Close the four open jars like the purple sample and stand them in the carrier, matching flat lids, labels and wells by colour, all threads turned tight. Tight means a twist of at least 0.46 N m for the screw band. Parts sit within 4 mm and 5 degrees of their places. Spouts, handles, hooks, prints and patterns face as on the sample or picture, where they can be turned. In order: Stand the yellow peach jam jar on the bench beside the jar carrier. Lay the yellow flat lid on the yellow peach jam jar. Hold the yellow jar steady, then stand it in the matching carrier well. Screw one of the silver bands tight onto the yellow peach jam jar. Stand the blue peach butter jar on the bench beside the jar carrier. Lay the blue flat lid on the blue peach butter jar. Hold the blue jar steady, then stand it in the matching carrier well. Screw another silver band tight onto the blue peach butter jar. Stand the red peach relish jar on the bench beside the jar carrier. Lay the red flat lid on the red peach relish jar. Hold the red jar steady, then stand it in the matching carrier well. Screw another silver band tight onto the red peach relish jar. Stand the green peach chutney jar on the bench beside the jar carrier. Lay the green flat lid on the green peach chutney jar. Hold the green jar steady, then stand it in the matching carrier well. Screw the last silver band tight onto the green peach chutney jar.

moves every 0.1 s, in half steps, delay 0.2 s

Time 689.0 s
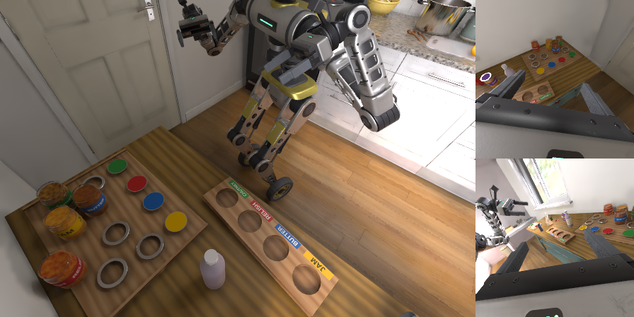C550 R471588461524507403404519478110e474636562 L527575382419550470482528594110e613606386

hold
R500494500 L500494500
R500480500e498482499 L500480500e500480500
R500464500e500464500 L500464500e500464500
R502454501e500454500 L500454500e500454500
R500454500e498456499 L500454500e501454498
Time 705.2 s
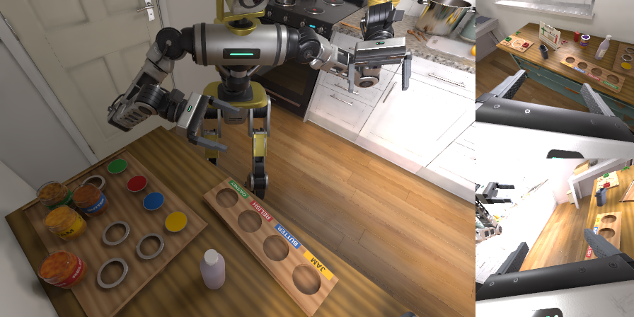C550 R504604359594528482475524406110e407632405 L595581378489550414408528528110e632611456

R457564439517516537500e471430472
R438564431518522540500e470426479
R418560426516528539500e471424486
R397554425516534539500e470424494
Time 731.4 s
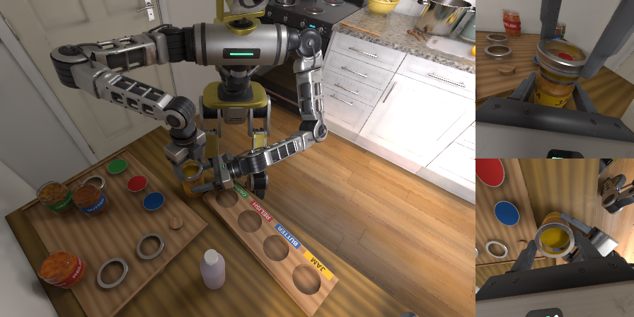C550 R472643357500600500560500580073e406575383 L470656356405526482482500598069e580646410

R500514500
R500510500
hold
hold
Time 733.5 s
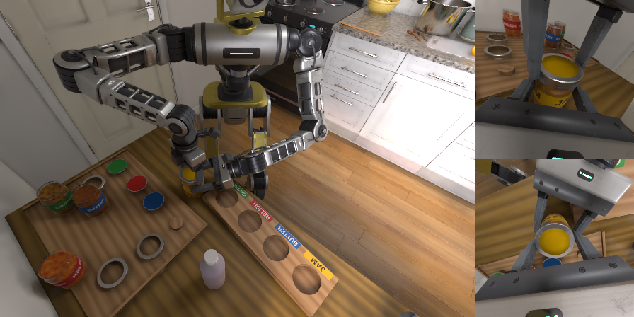C550 R472648357500600500561500421073e406578382 L470656356405526482482500598069e580645410

R497504501500606500500
R499504502500608500500
R499504502500608500500
R499504502500606500500e503498499
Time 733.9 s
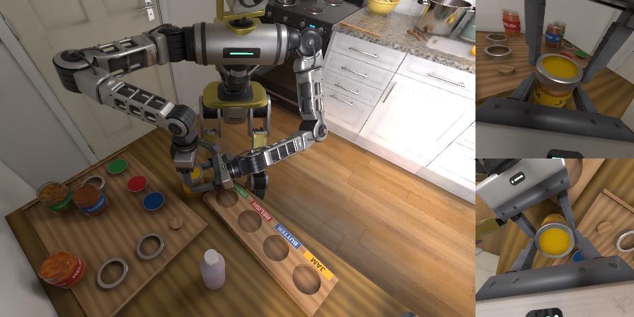C550 R472648357500600500488500401073e406578382 L470656356405526483482500598069e580645410

R499504502500606500500
R499502502500608500500
R499502502500608500500
R499502502500606500500e503498499
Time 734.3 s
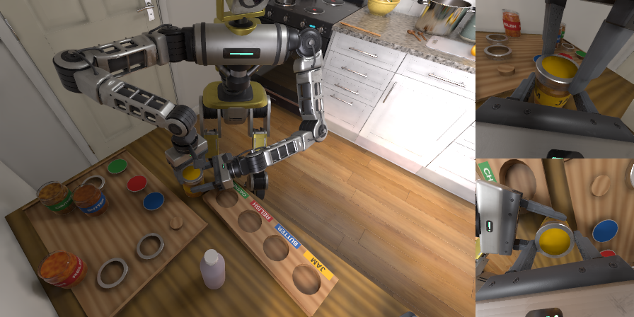C550 R472649356500600500422500438073e406578382 L470656356405526482482500598069e580646410

R499502502500604500500
R499502502500604500500
R499502502500594500500
R499502502502580501500
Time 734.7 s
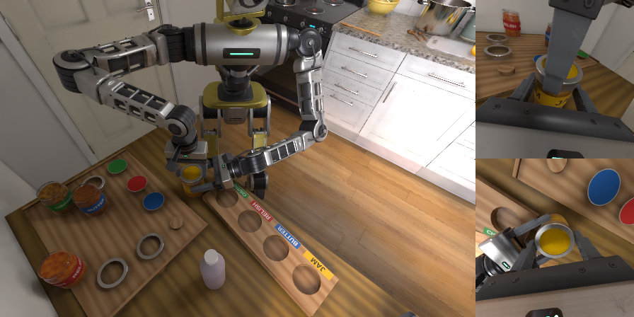C550 R472649356500600500401500511073e406578382 L470656356405526482482500598069e580646410

R499500502502566501500e503494499
R499500502500554500500
R499500502500540500500
R500500500500534500500
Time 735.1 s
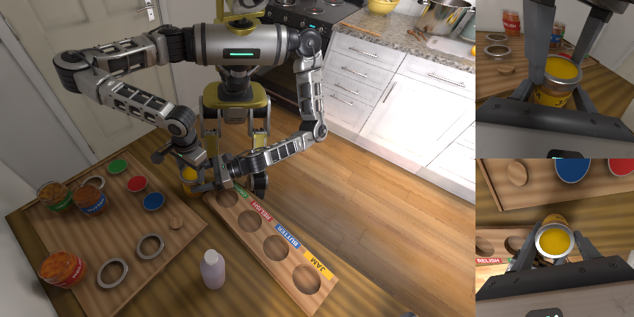C550 R472649357500600500422500562073e406578382 L470656357405526483482500598069e580646410

R501500498500524500500
hold
L501498498
hold
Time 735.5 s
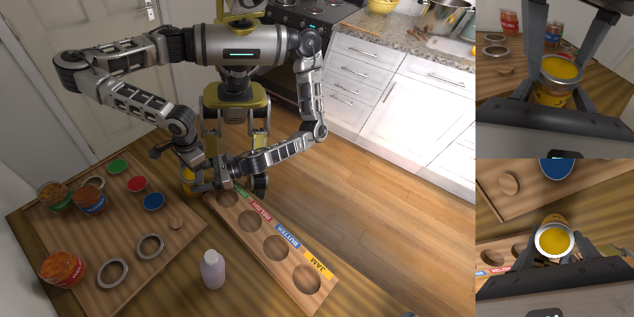C550 R472649357500600500433500575073e406578382 L470656357405526484484500599069e579645409

R498502499500504500525
hold
R500500500
hold
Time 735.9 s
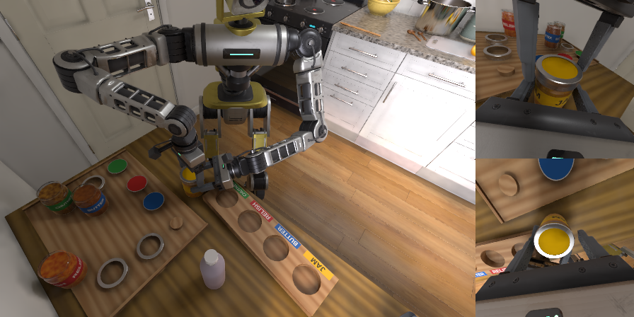C550 R472649357500600500434500575098e406578382 L470655356405526483482500598069e580646409

hold
hold
R500484500
R498468499
R484454497496498503500
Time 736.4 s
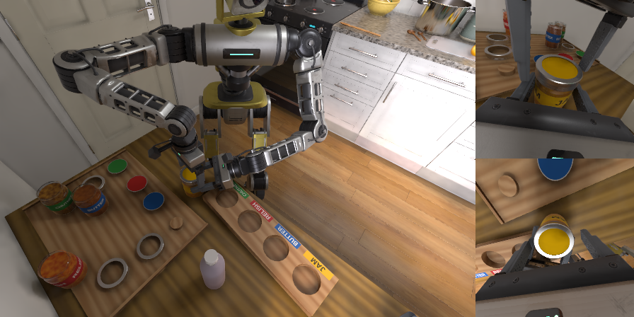C550 R472649357500600500435500576098e406578382 L470656356405526482482500598069e580646410

R463450493496498504500 L500496500
R442466487492496507500 L500484500
R426490483489494508500 L501468498
R419502483488492510500 L509446491500498500500
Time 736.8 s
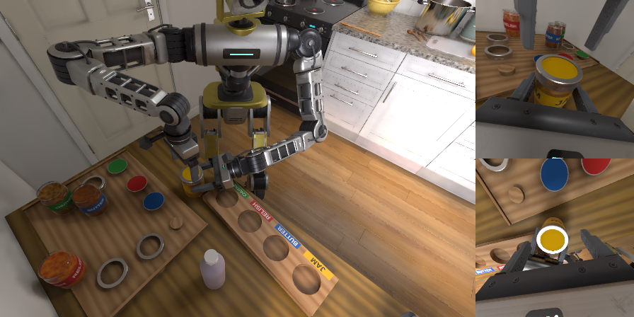C550 R467639355498600497434501575098e403575385 L470655356405526482482500598069e580646410

R418502482488492510500e459500547 L520430477501494498500
R419502483488492510500 L541438453502488496500
R419502483488492510500 L560460433503482495500
R418502480490494511500 L569474423503480495500
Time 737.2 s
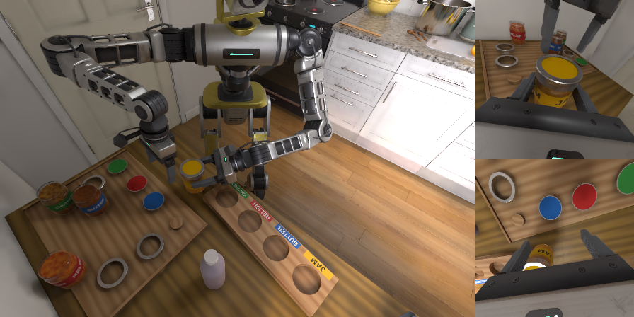C550 R449639352492599488430502571098e394575395 L473644353406527480479500598069e582642406

R418502480490494511500 L573478420503480495500
R419502483488492510500 L577484422502478496500
R419502483488492510500 L578488423500478496500
R419500483489494513500 L579490425500478496500
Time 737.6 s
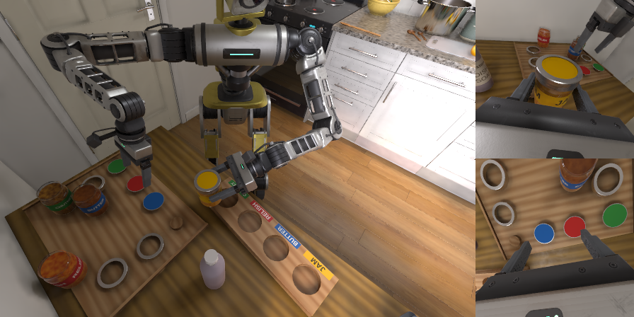C550 R432640348485597480426502567098e387578405 L488638336411532467465499594069e588637402

R419502483489494513500 L581492426501478498500
R419502483490494511500 L585496428500476500500
R422500482490494511500 L585500431498476499500
R438500485491494509500 L585502432497478501500
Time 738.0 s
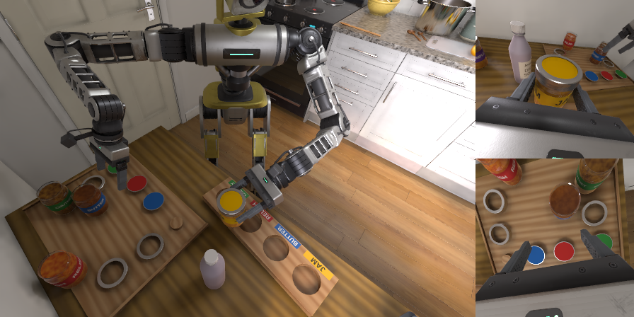C550 R414640344479594472422501563098e382581415 L505637320419534453450499587069e593633401

R458500490493496505500 L586504435496478503500
R479500497 L587508436496478503500
R494498499499500502500 L591512438496478503500
R500498500 L590516440496478504500
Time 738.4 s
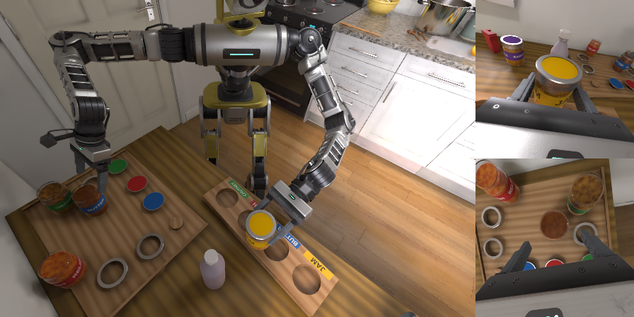C550 R402640342475591466420500560098e380583422 L523638305427533440436500577069e597631401

L588518443496478504500
L583520449496480504500
L578518456494482504500
L558514468496488504500
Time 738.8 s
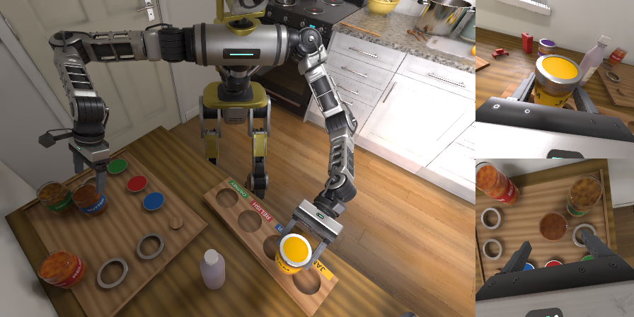C550 R402640342475591466420500560098e380583422 L542642292437529428425500566069e597630401

L535508479496492503500
L514502489
hold
L499498502
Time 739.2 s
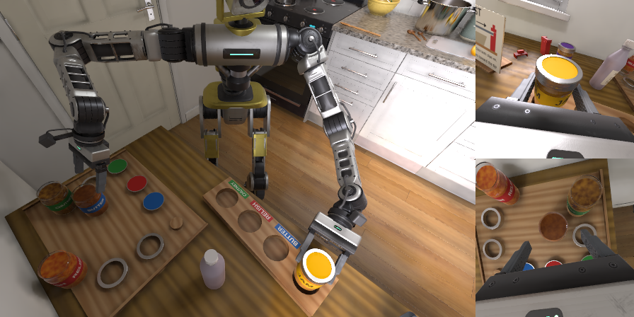C550 R402640342475591466420500560098e380583422 L553645285443526422420500559069e595631400

hold
hold
hold
R497508496 L500506500
R495520493 L500516500
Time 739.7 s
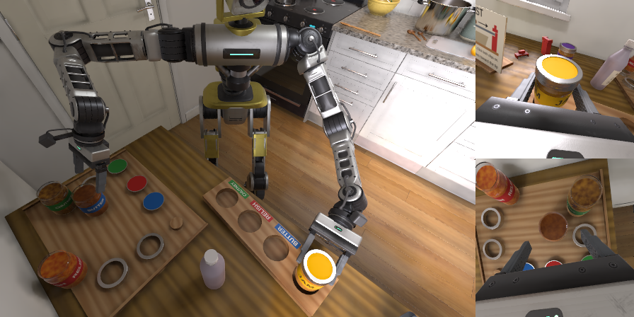C550 R402640342475591466420500560098e380583422 L553645285443526422420500559069e594631400

R491538487 L499526502499500502500
R486552482 L499528502
R484560479e509500478 L500526500
R484558479e510500476 L500520500
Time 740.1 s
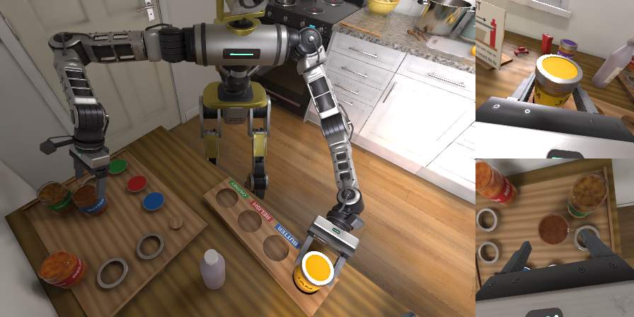C550 R401646340475591466420500560098e380584421 L553650285443525422420500559069e593632400

R488544483e508498479 L500512500
R492528489 L502506501
R496512494
R498506499 L499500502
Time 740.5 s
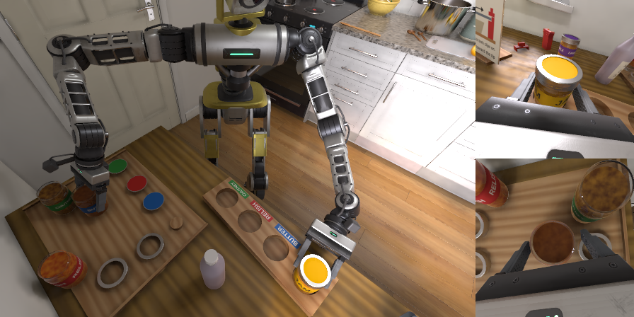C550 R398657335475591466420500560098e382584416 L553654285443525422419500559069e590633400

R500502500
hold
hold
R500498500500500500465
hold
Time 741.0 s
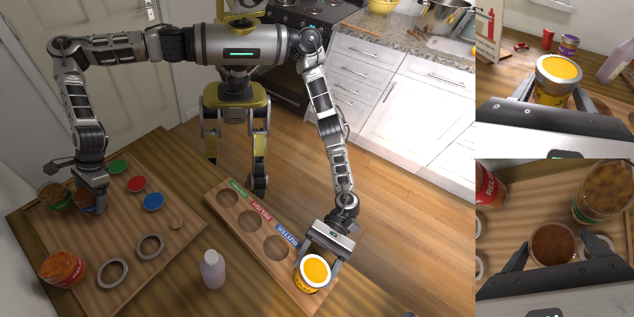C550 R397658335475591466420500560098e382584415 L553654285443525422419500559069e590633400

hold
R500500500
hold
R500500500500500500492
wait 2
R500486500 L500500500500500500532
R502470501
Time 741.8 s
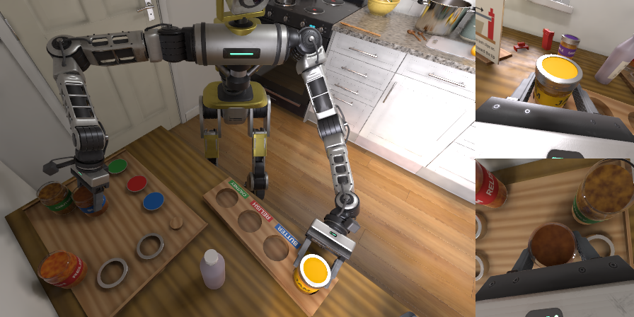C550 R397658335475591466420500560069e382584415 L553654285443525422419500559069e590633400

R516450503498496499500
R535444511500490500500 L501500503
R556458514500486500500 L507498512
R571484519503482499500 L519496525
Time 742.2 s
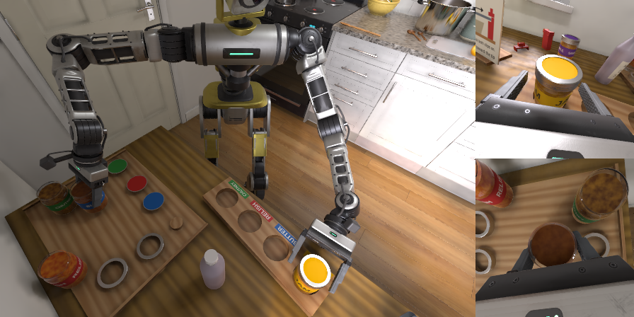C550 R400651336476591466419500558069e381583416 L553654285443525422420500559101e590633400

R576496522503480499500 L537492547
R578500523501480498500 L544488569
R578500523500480500500 L530486584501506498500
R576500522500482500500e512490475 L501488588504512497500
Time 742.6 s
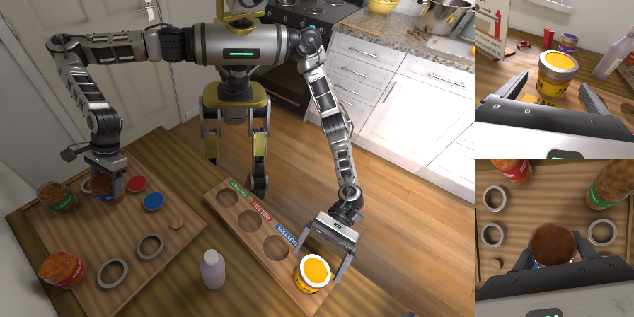C550 R414648340481591464412500547069e382582416 L558653293443525422419500559101e596635405

R577498520501480498500 L461496579504518496500e535500546
R576498522501480498500 L430502566505522494500e514502525
R576500522500480500500 L415504559505522494500
R576500522500480500500 L415504559504522496500
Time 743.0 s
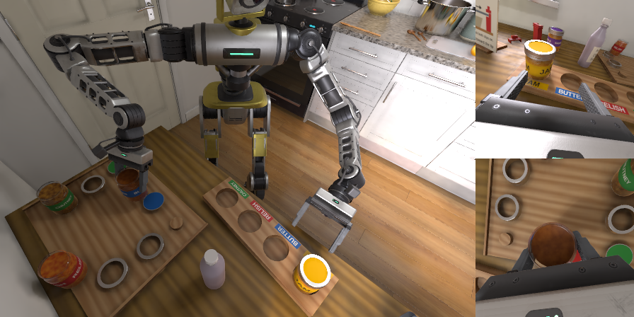C550 R431648344487592462406500533069e384581410 L556651310437529428425501566101e608635419

R578500523500480500500 L414504560505524498500
R578500523498480499500 L414502560504526497500
R576500522498480499500e534492454 L415502559503524499500
R576498522498480499500e540488451 L415502559502524501500
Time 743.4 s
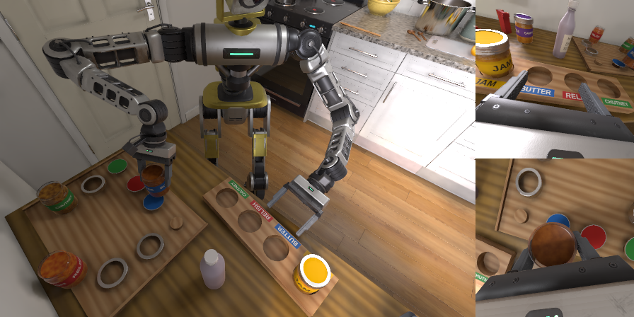C550 R448649349492591460402500519069e388580402 L538652323427534441437500578101e609636421

R576500522498482499500 L415502559502524501500
R574508521498482499500 L417500559499524502500
R559528516497484501500 L417502559498524504500
R543546512499488502500 L417502559498524504500
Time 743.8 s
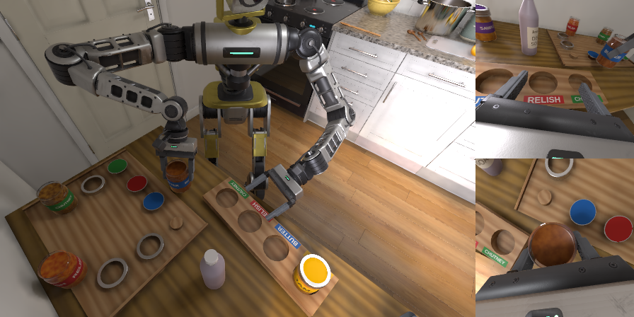C550 R464649353498591458400501505069e396579391 L520652336417534455452500588101e606637420

R521548508500494500500 L416500561500524504500
R505536503 L418500558499524506500
R499520502 L422500555496522507500
R500508500 L430500552496520507500
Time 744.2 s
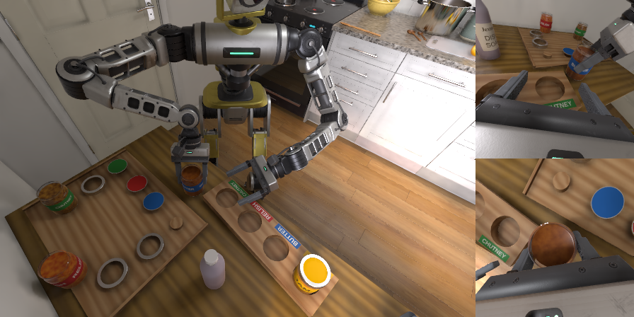C550 R472658355501591458400500498069e404584384 L502652349410531470468499595101e601641419

R500502500 L447498541497514505500
L466500523500508504500
L486500511501504503500
L496500503
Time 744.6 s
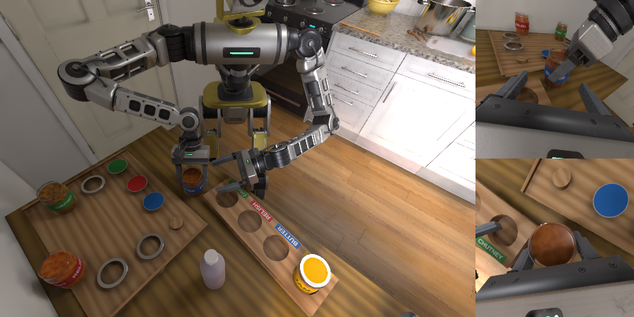C550 R472660355501591458400500498069e404585384 L489652359405526481480500598101e594644418

L500500500
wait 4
L501502498
hold
hold
hold
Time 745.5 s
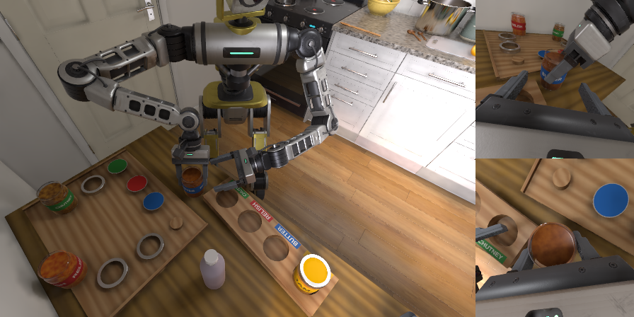C550 R472660355501591458400500498069e404585384 L488652360405526482482500598101e593645418

R500504500500500500529
hold
hold
hold
hold
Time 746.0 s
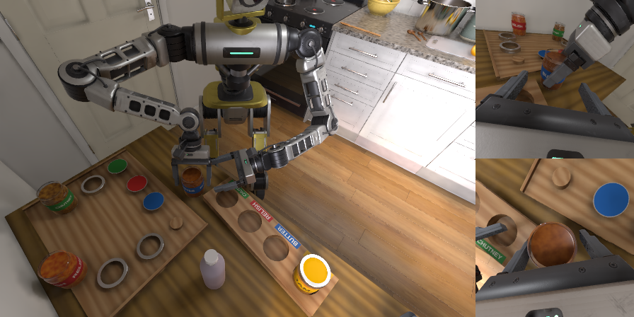C550 R472661355501591458400500498098e404586383 L488653360405526482482500598101e592645418

hold
R500488500e499488497
R499472497e496476503
R500452482
R500438464
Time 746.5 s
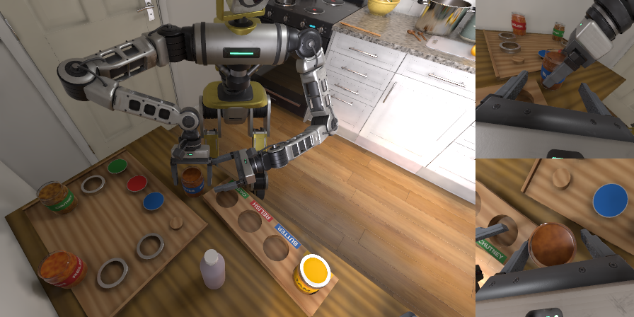C550 R472659355501591458400500498098e404585383 L488653360405526482482500598101e592645418

R492436445500498500500
R478448436500494500500
R457486439502488501500
R435524450502482501500
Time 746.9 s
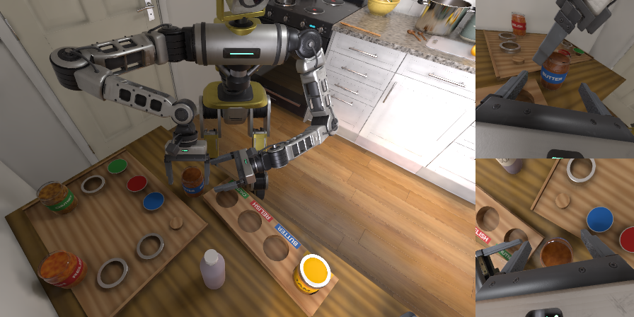C550 R471646346501590457400500497098e403578385 L488652360405526482482500598101e593645418

R421546470503478499500
R415548487502478501500e452516557
R420544505502480501500
R429536516500482500500
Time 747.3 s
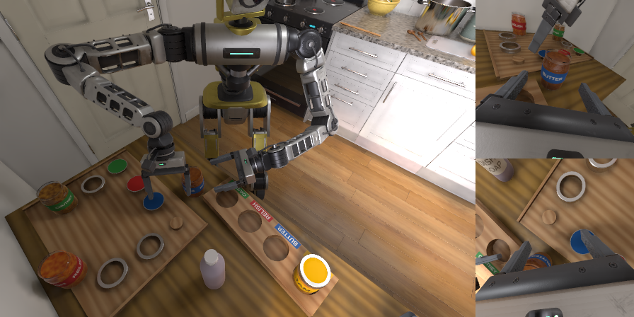C550 R456652337507591460401500483098e394580393 L488652359405526482482500598101e593645418

R449528517500486500500
R467518513500492500500
hold
R495502502
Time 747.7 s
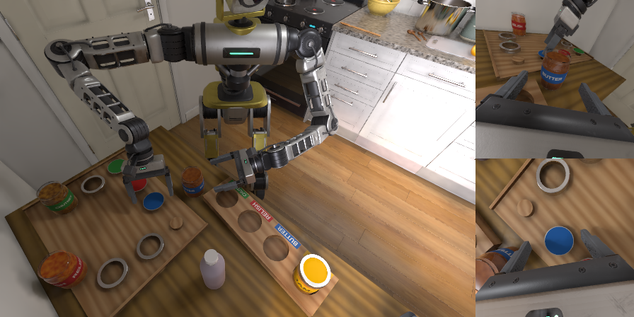C550 R443659340512592461404500472098e386583405 L488652360405526482482500598101e593645418

hold
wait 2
R503510499
R503522499500498500500
R502528501
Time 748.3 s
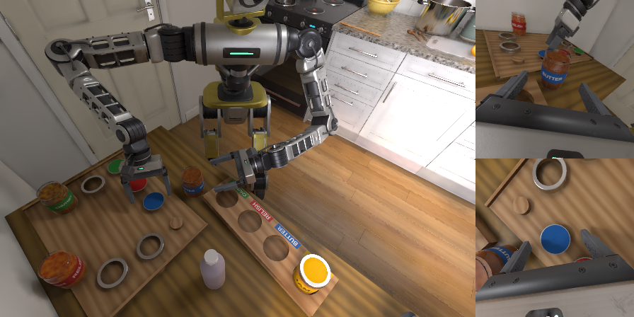C550 R442659341512592461404500471098e385583407 L488652360405526482482500598101e593645418

R501526503
R500516500
R500510500
hold
